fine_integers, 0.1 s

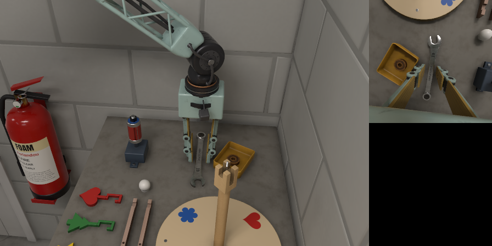R 886 401 25, 0 0 -100, -100 -2 0, 40. Base. Camera 925 -375 756, -9 78 -62, 99 11 0
88562,40132,2470,-22445,21948,-29,4037,0,0,0

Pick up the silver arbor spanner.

88548,40127,2455,-22453,21953,-26,34,1,10,1
